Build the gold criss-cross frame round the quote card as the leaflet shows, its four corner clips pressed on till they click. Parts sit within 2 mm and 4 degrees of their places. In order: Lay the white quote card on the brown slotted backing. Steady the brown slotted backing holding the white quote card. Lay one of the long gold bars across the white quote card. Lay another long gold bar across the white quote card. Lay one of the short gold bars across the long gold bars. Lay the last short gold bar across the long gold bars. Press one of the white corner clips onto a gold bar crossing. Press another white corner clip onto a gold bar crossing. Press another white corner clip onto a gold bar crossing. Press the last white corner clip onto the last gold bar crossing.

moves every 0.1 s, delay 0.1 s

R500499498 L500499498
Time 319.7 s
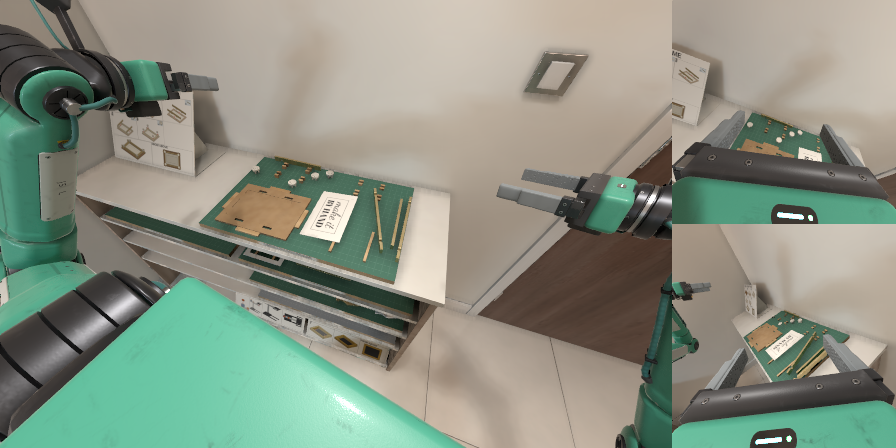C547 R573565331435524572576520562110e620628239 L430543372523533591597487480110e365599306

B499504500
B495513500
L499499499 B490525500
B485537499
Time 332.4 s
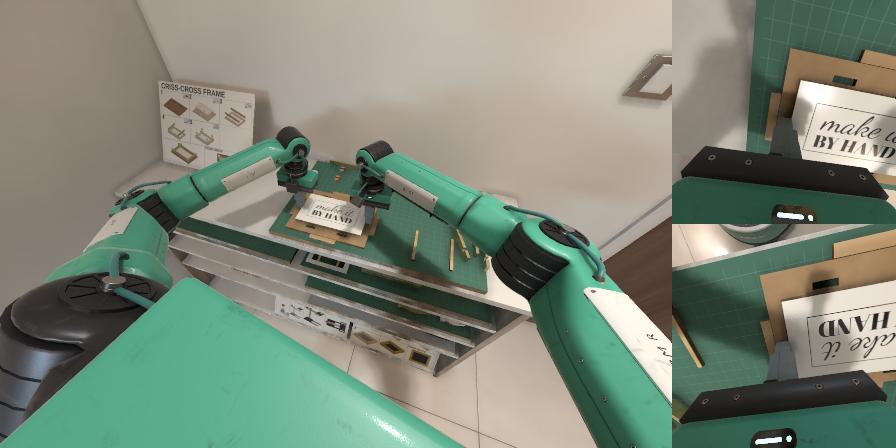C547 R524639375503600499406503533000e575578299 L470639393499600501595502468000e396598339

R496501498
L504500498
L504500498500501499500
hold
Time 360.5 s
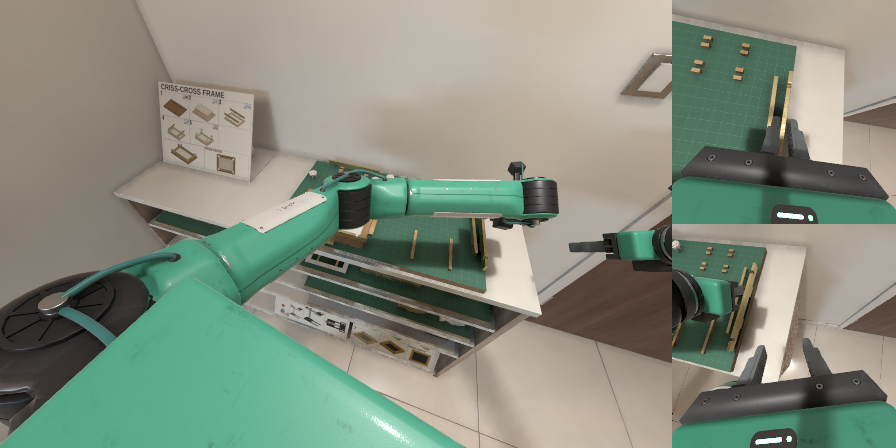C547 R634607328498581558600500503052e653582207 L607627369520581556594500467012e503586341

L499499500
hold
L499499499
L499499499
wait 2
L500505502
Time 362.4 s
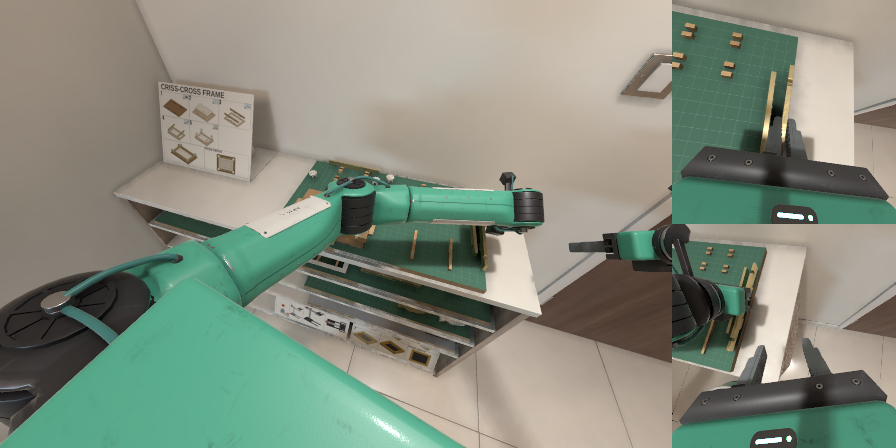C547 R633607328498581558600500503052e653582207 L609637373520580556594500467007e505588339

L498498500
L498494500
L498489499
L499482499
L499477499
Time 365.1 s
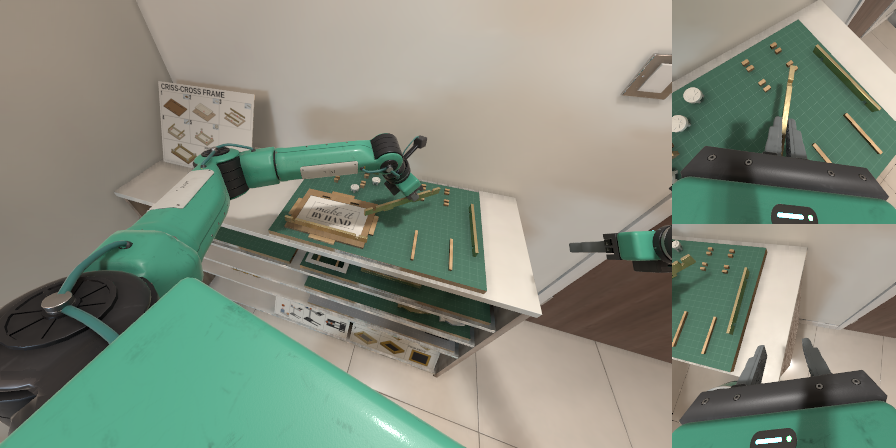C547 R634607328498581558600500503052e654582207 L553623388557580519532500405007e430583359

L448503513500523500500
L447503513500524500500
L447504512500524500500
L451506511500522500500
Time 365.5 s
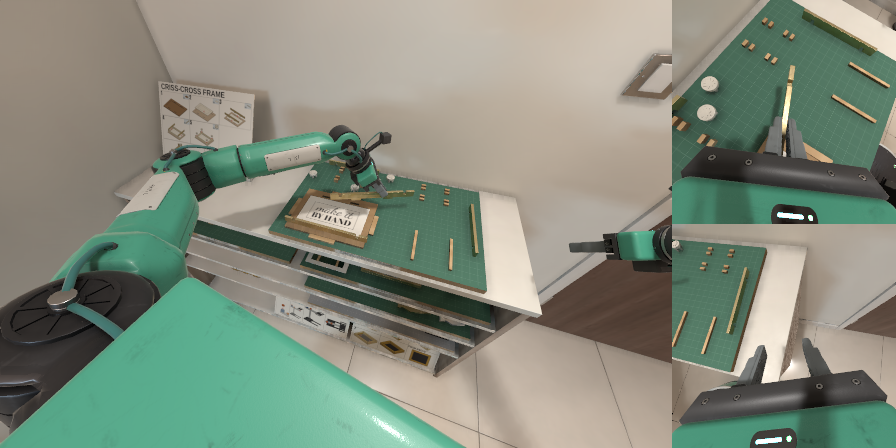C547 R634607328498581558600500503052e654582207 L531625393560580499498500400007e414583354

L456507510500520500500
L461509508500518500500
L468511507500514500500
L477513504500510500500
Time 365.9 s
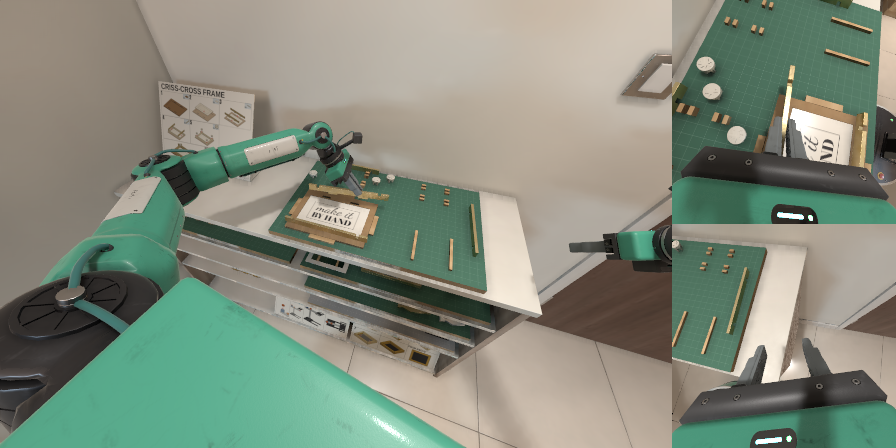C547 R634607328498581558600500503052e654582207 L515629397558580484473500404007e407584351

L487511502500506500500
L494507501
hold
hold
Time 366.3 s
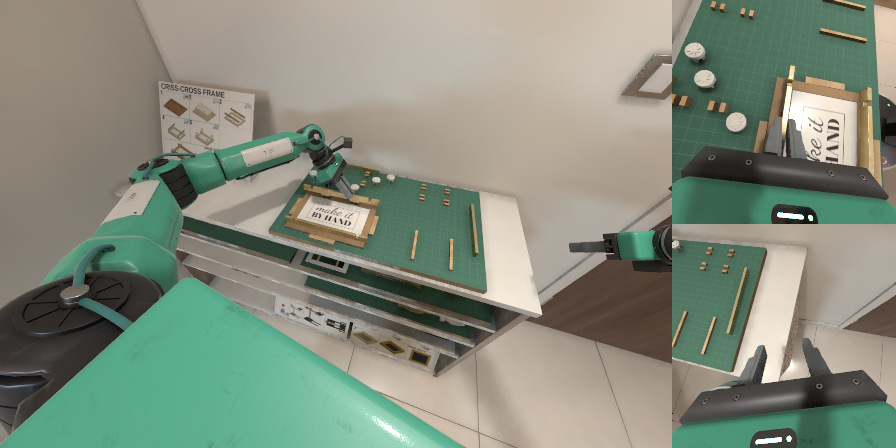C547 R634607328498581558600500503052e654582207 L511632398557580481468500405007e407585351

hold
L500499499
hold
L501500498
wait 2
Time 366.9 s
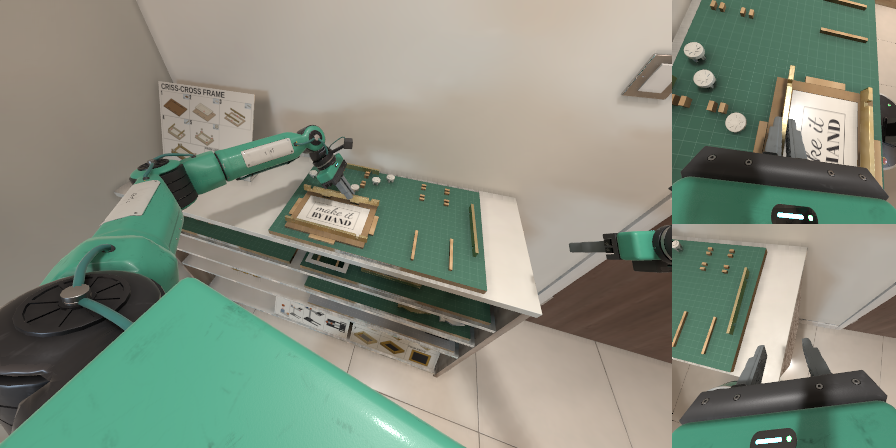C547 R634607328498581558600500503052e654582207 L512633398557580481468500405007e407586351

hold
L500500499501500500500
L500502500501501501500
L500504500
L500506499
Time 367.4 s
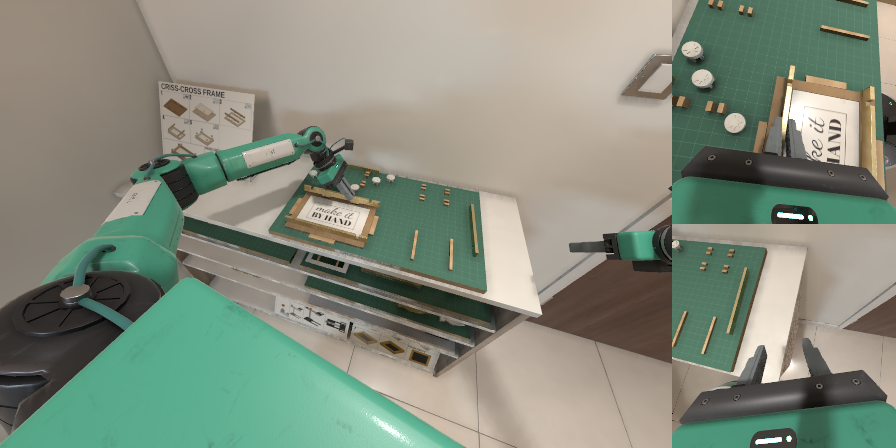C547 R634607328498581558600500503052e654582207 L512634398556580481467500405007e407586351

L500507498
L500506499
L500506499
hold
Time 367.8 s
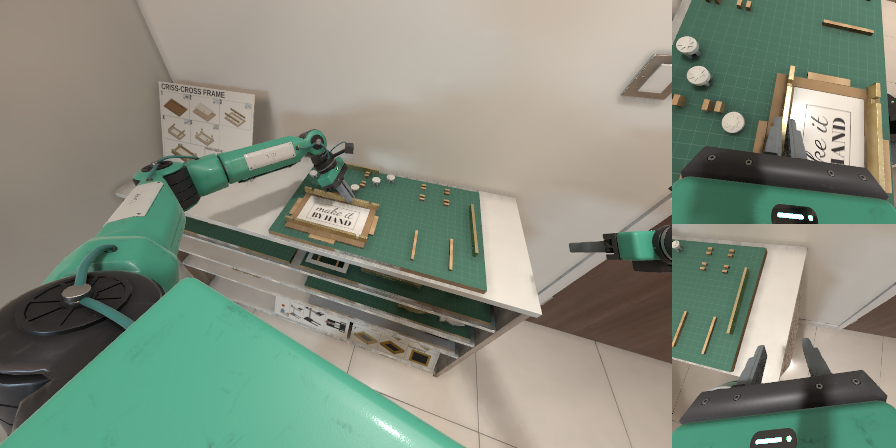C547 R634607328498581558600500503052e654582207 L512636398557580481467500406007e408587351

hold
hold
L500501499500499501533
hold
hold
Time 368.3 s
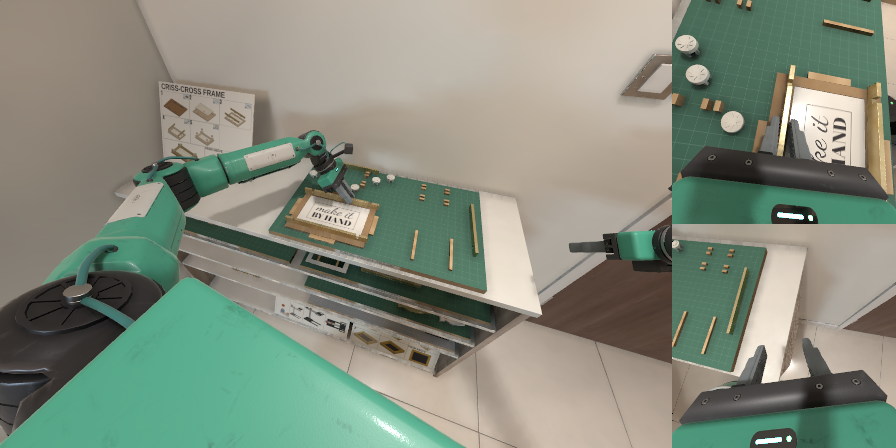C547 R634607328498581558600500503052e654582207 L512637398557580481468500405036e408587351

L500498499501500500500
L500495499
L500491499
L505485497500497500500e502493503
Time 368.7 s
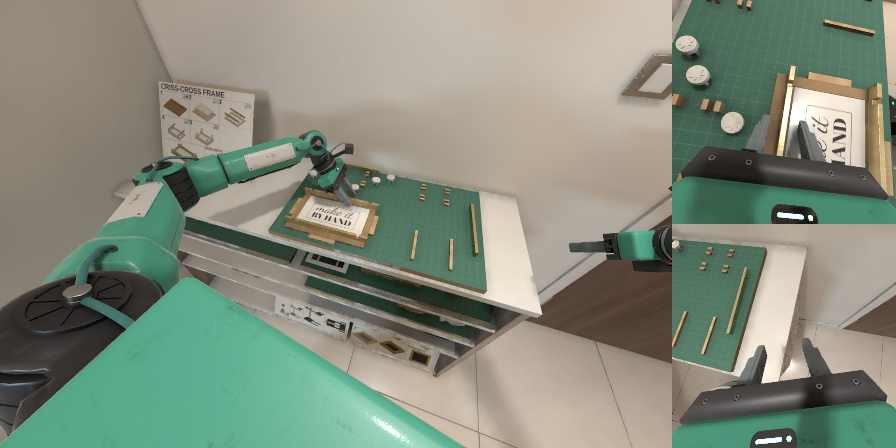C547 R634607328498581558600500503052e654582207 L512636398557580481468501405040e407587351

L516478495500492500500e503490504
L529476491500486500500e508491506
L541481487500480500500
L549488485500476500500
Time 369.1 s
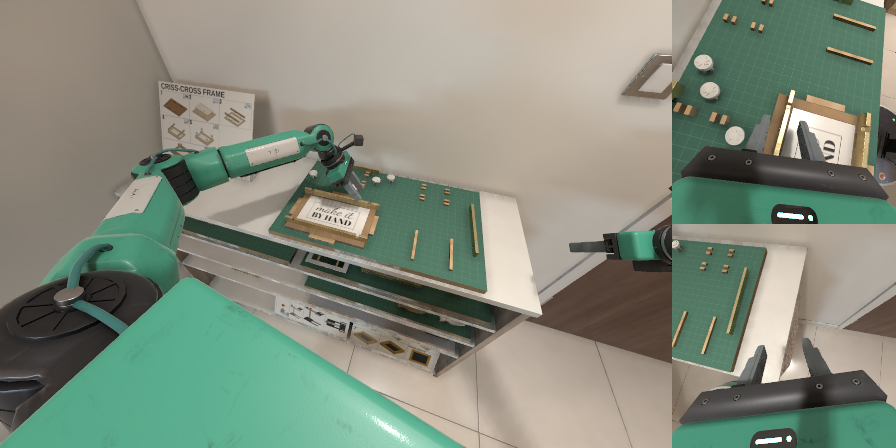C547 R634607328498581558600500503052e654582207 L523627395559580492486500401040e410583353

L552493484500475500500
L552494484500474499500
L552495484500474499500
L552496484500473500500
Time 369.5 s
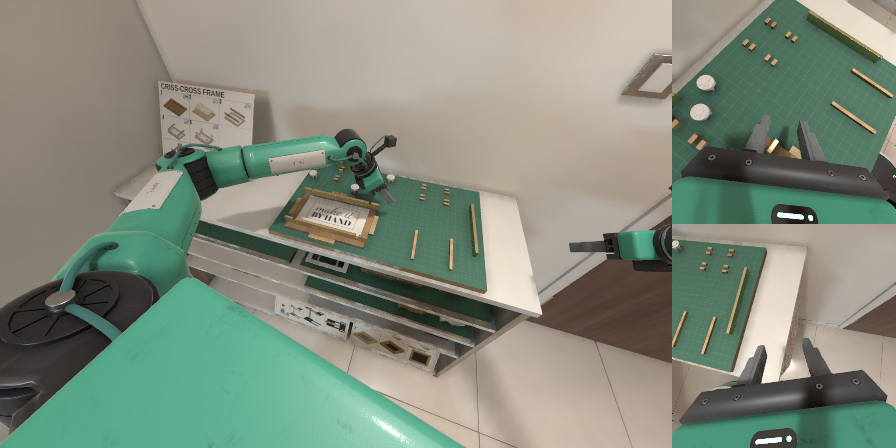C547 R634607328498581558600500503052e654582207 L545625389558580514523500403040e423582357

L554498483501472500500
L555499482501472500500
L552499483500472499500
L550500483500473499500
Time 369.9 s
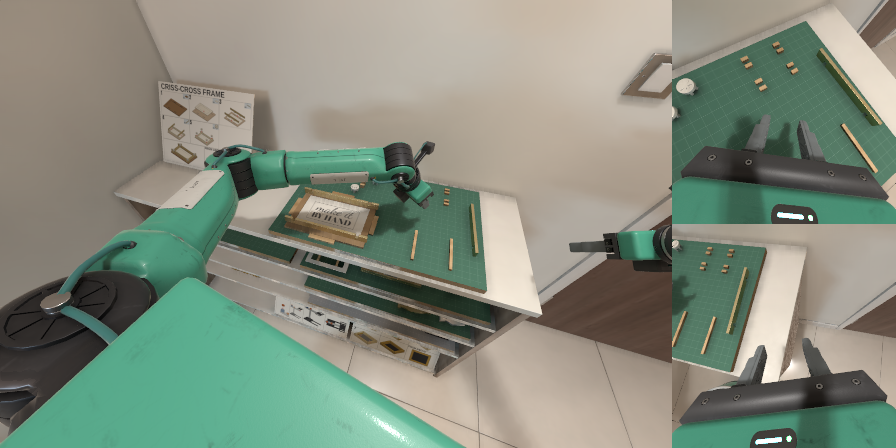C547 R634607328498581558600500503052e653582207 L568625382548580535559500419040e448585360

L548501483500473500500e571503491
L547501483500474500500
L546502483501475500500
L543504484501476500500
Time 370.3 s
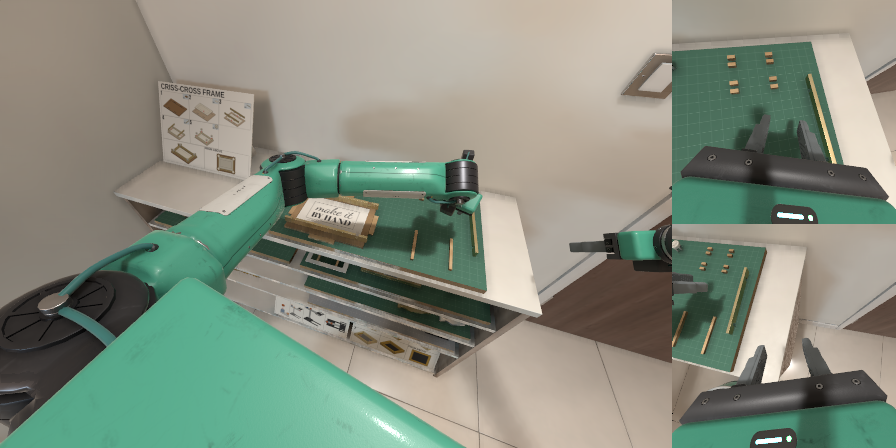C547 R634607328498581558600500503052e653582207 L588626375532580550584500446040e477586354

L539505485500478500500
L530505488500483500500
L517504493500489500500
L506502497500494500500
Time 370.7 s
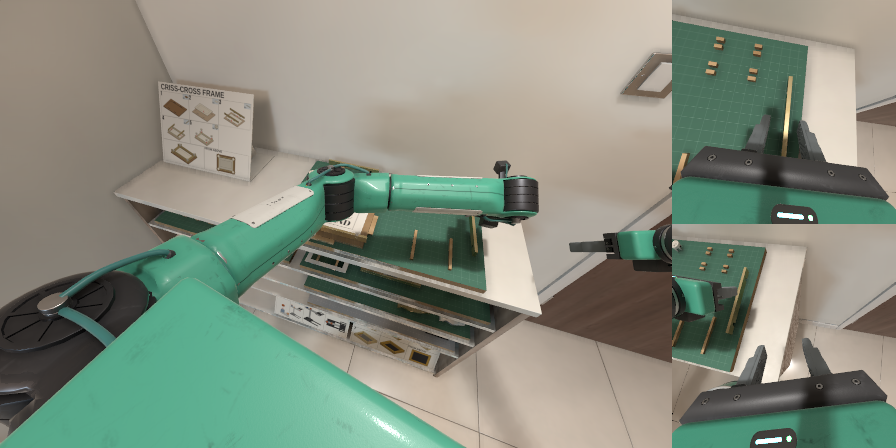C547 R633607328498581558600500503052e653582207 L601628370518580557595500469040e498586344

L500501499
L499500499
hold
hold
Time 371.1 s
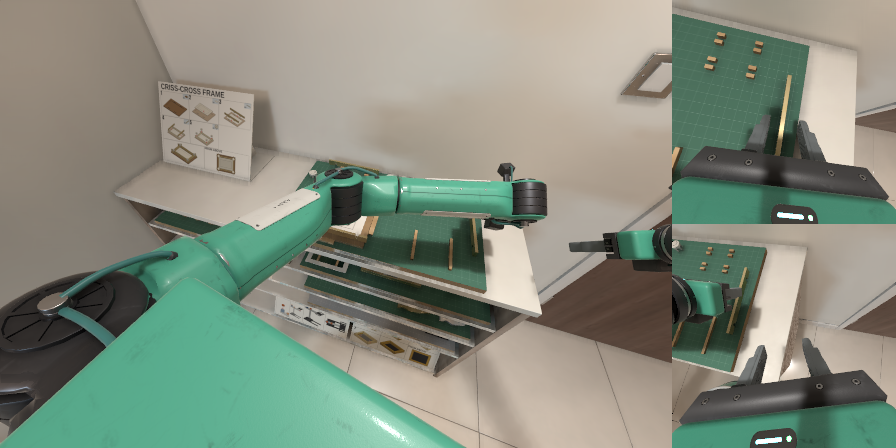C547 R633607328498581558600500503052e653582207 L602629370517580557596500471040e499586343

hold
hold
L498499500
L497499500
hold
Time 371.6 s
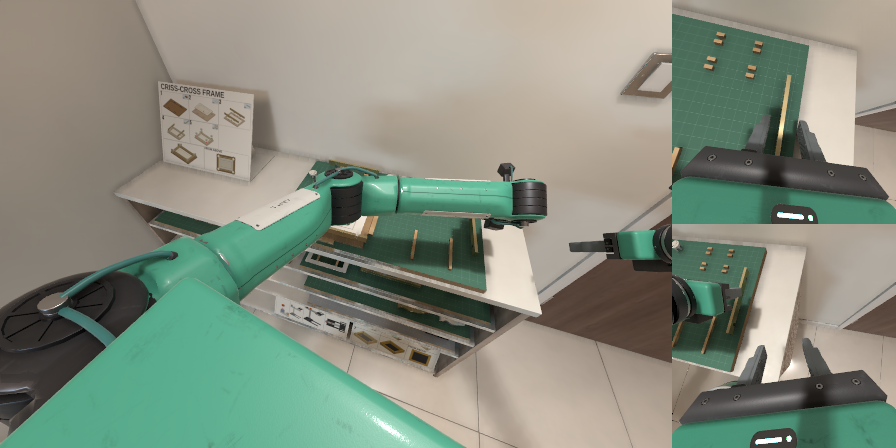C547 R634607328498581558600500503052e653582207 L602629370517580557596500471040e499586343

hold
L499499500
hold
L500504502
L501510505
L501516506
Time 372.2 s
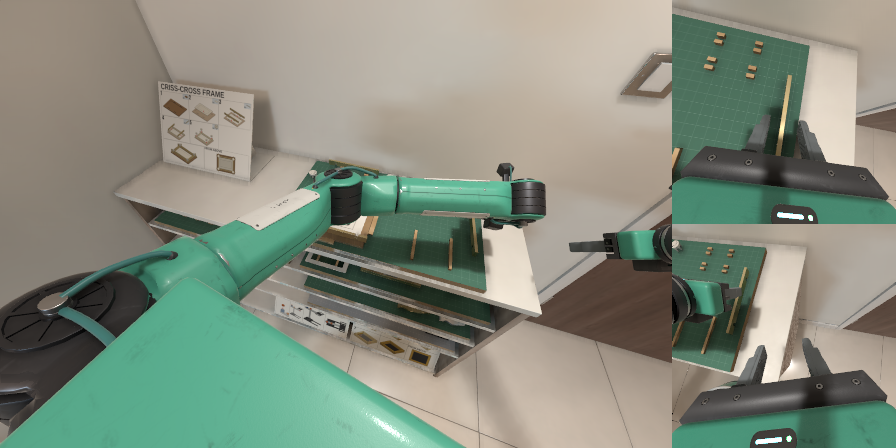C547 R634607328498581558600500503052e653582207 L602630371517580557596500471040e500587343

L501518507
L500515505
L499510504
L499505502
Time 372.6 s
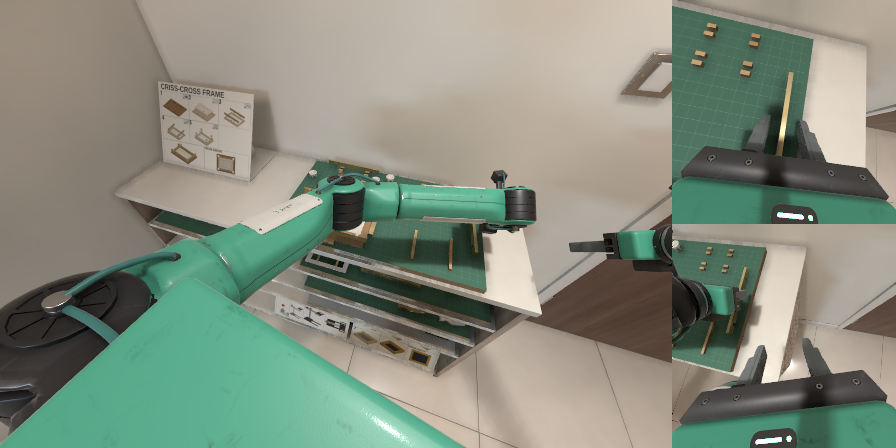C547 R634607328498581558600500503052e653582207 L603637373517580557596500471040e500589341

hold
hold
L498499499500500499460
hold
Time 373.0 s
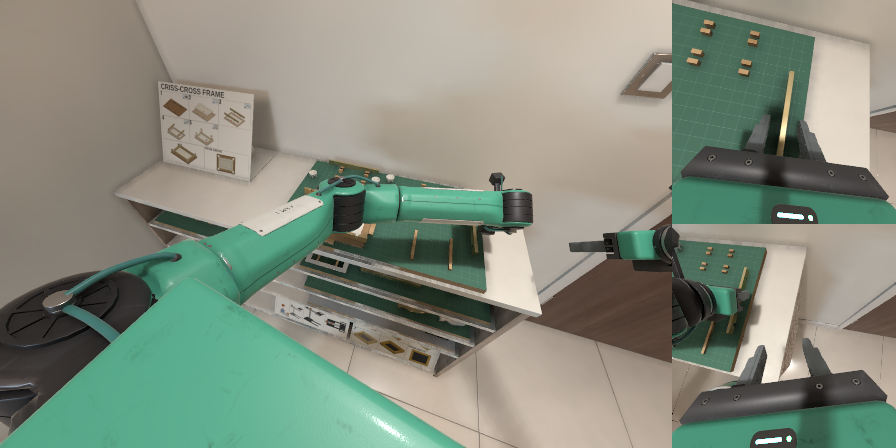C547 R634607328498581558600500503052e653582207 L603638374517580557596500471040e500590341

hold
hold
hold
hold
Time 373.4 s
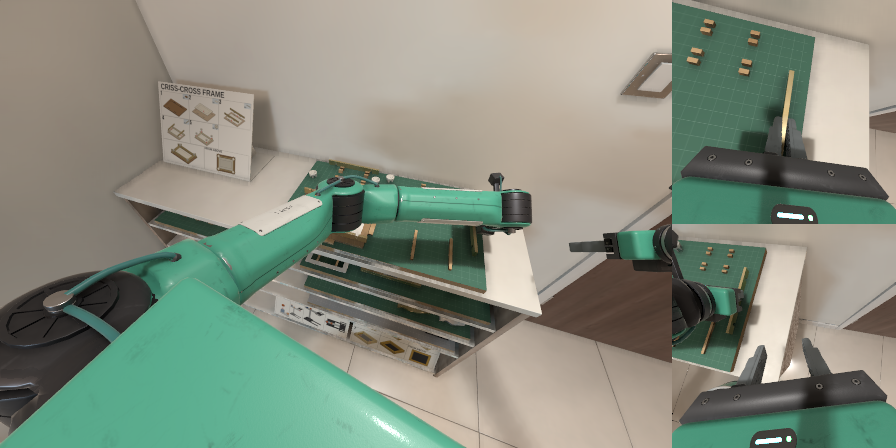C547 R634607328498581558600500503052e653582207 L603638374518580557596500471007e500590342

L499498500
L499495500
L499490499
L499482499
L498476500
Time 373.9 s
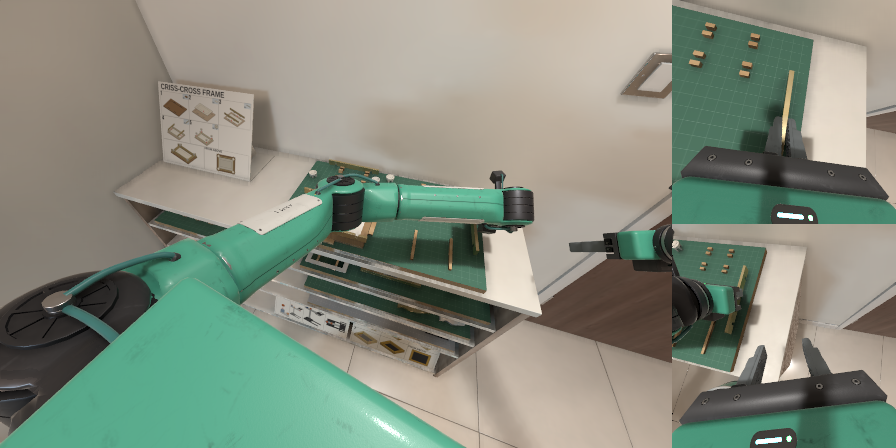C547 R634607328498581558600500503052e653582207 L603635374518580557596499471007e500588342

L498478500
L499485499
hold
hold
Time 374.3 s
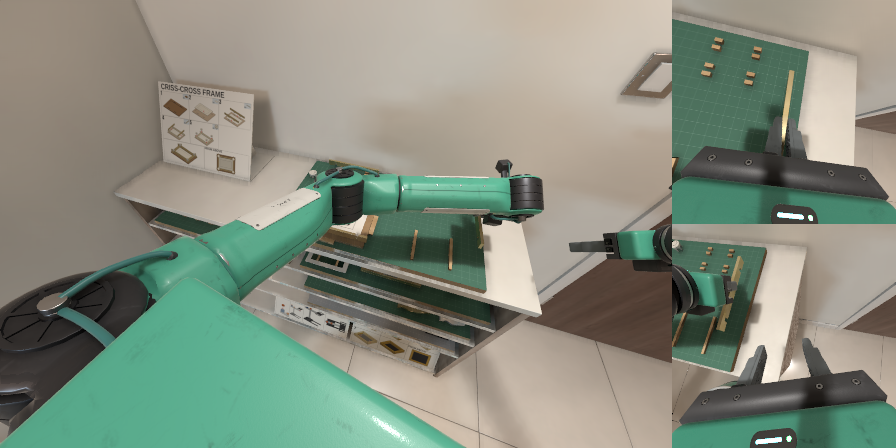C547 R634607328498581558600500503052e653582207 L603628374518580557596499471007e500585343

hold
L498498500
L497497500
L491493500
L483489501
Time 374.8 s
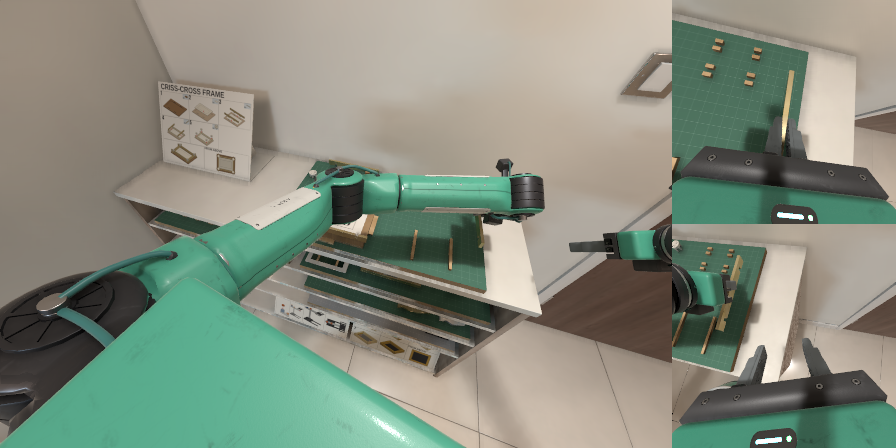C547 R634607328498581558600500503052e653582207 L603628374518580557596500471007e499585344

L471487502500501500500
L459487503
L451489504
L448491504
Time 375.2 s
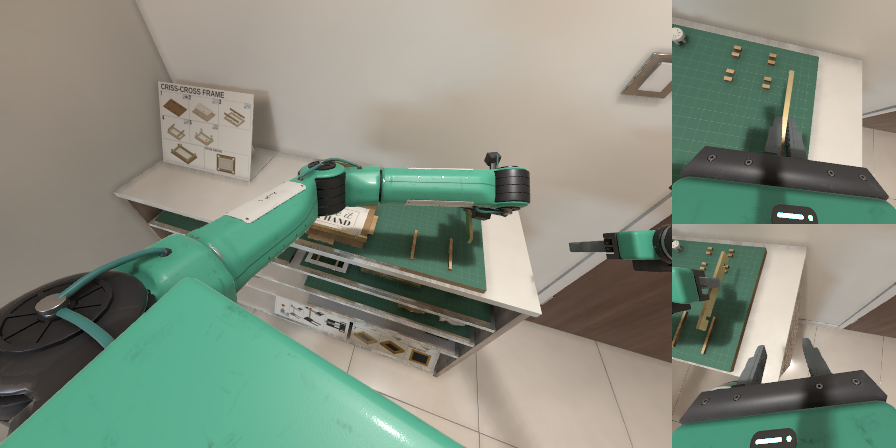C547 R633607328498581558600500503052e653582207 L589623375519580557595499470007e484585352

L448494504499501501500
L449496504
L448497504
L447499504500500500500
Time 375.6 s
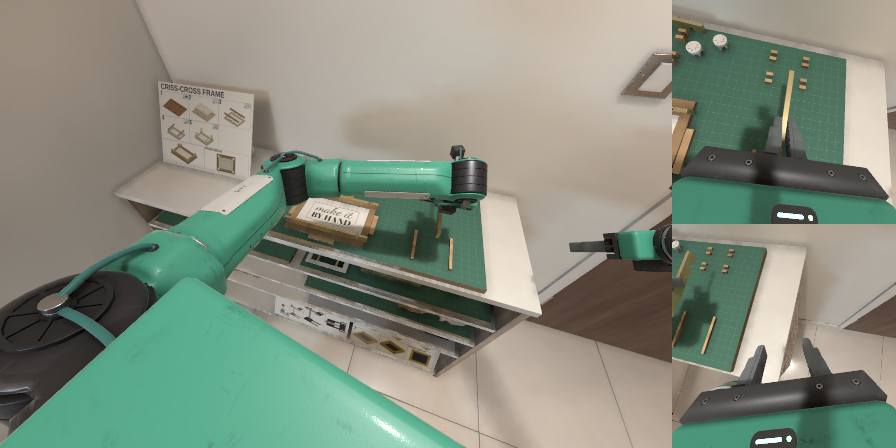C547 R634607328498581558600500503052e653582207 L569620377519580557595500469007e464585358

L445500504500501500500
L444501504
L447502504
L449504504
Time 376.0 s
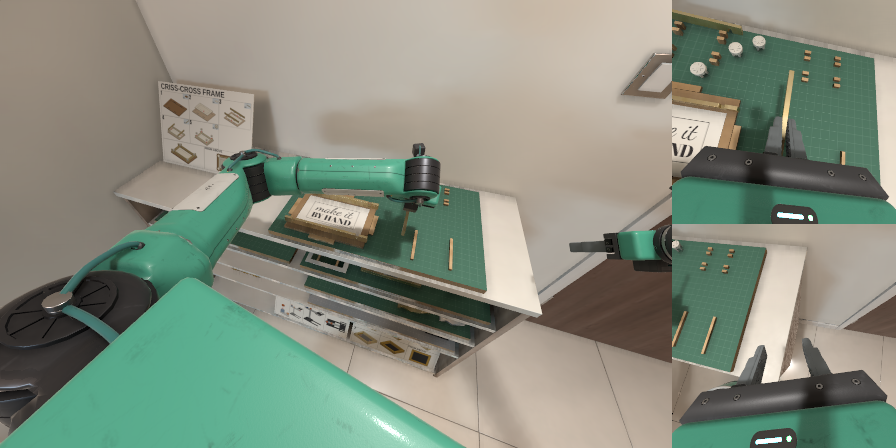C547 R634607328498581558600500503052e654582207 L546621378520580557595500468007e441586359

L451507504e451497495
L454509504500501500500
L462512502
L472514501
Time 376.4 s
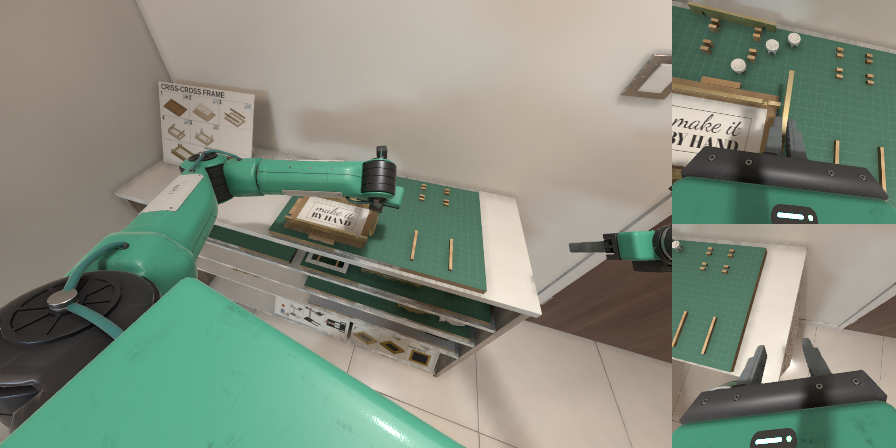C547 R634608328498581558600500503052e654582207 L527624380520580557594500467007e422586356

L485512501
L494509500500500501500
L498504500
hold
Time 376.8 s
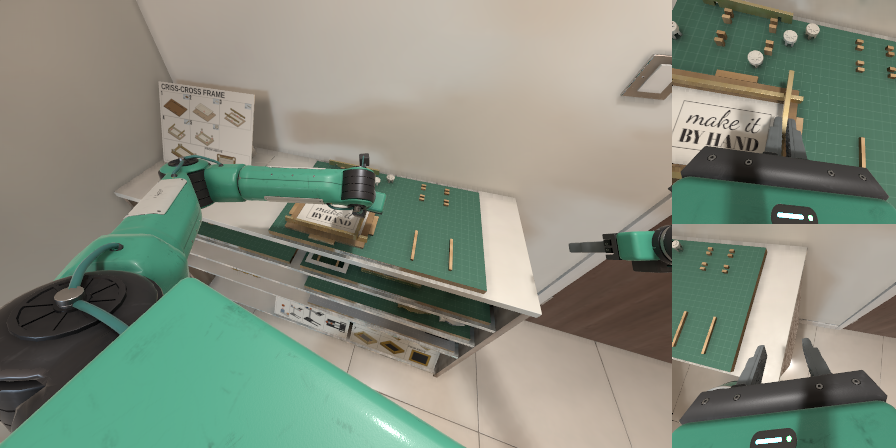C547 R634608328498581558600500503052e654582207 L521629380520580556594500467007e418587355

hold
hold
L500500499500500499500
L500502498
L500505498
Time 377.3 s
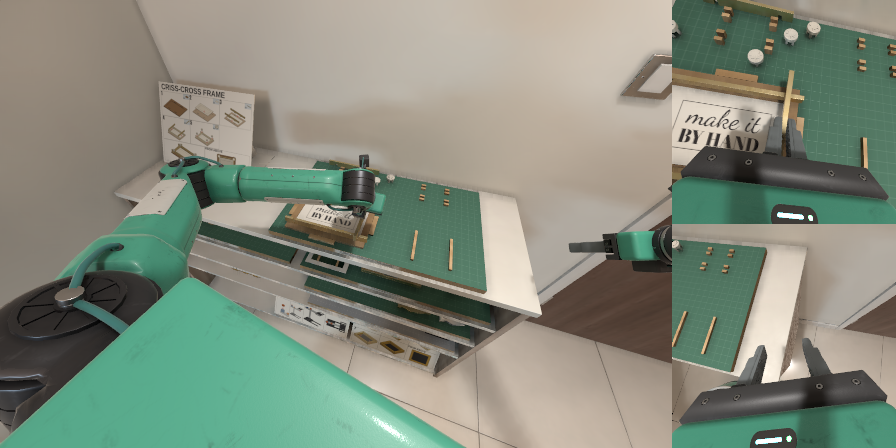C547 R634608328498581558600500503052e654582207 L521630380520580556594500467007e418587355

L499507499
L499508499
L499508499
L500507499
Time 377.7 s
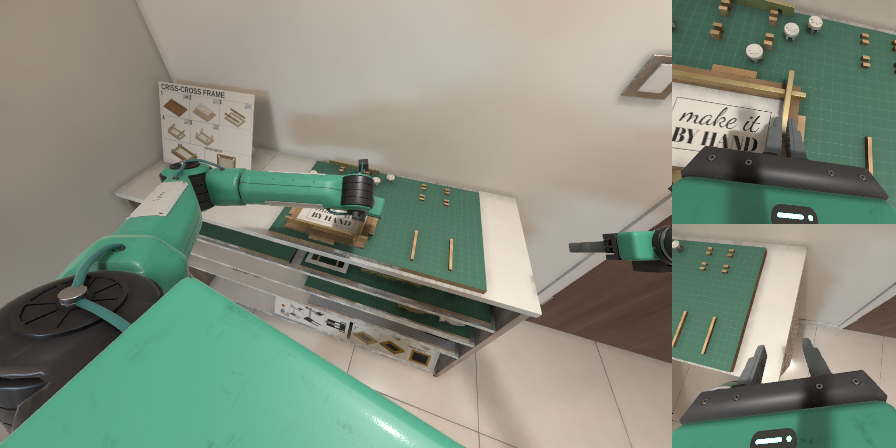C547 R634608328498581558600500503052e654582207 L522633380520580556594500467007e418589354

L499507500
L499507500
L499507499
L500505499
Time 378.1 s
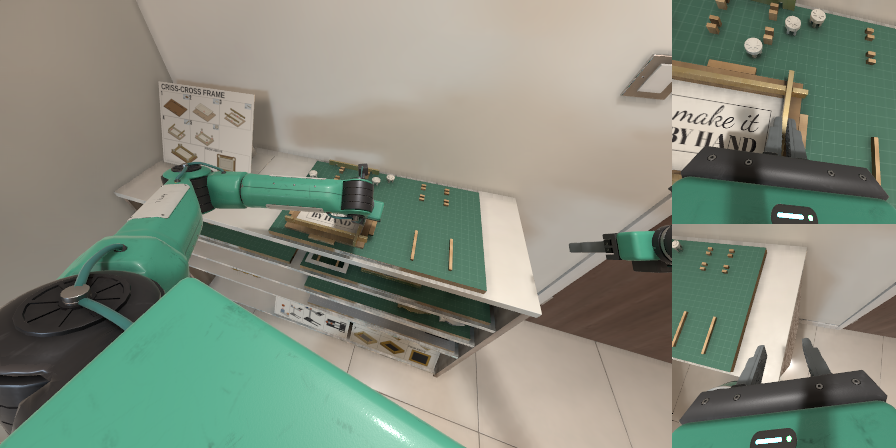C547 R634608328498581558600500503052e654582207 L522636380520580556594500467007e418590354

hold
hold
hold
L499501499500500500522
hold
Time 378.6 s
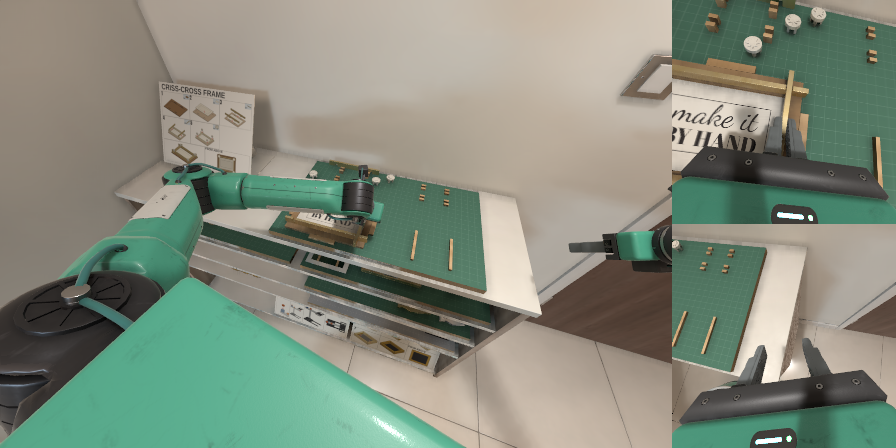C547 R634608329498581558600500503052e654582207 L522637380520580556594500467010e418591354

hold
hold
L499496500
L499490500
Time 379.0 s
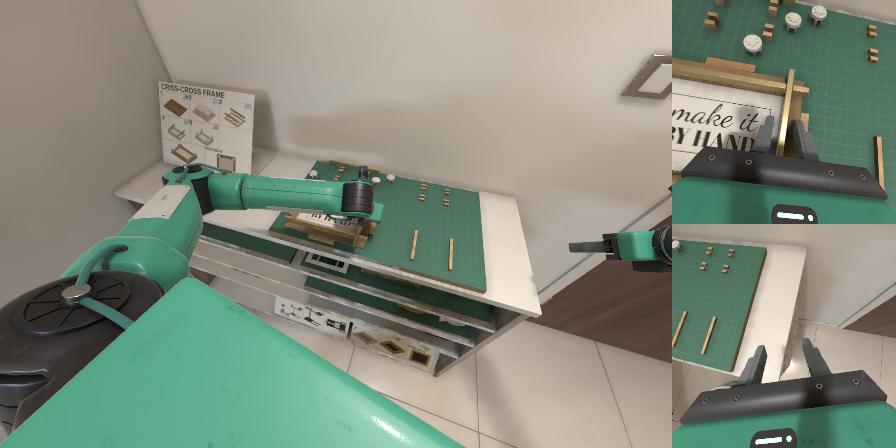C547 R634607328498581558600500503052e654582207 L522637380520580556594500467029e418591354

L499483505499503501500
L499478512499509502500
L498479522499515505500
L497484532498522507500e491477503
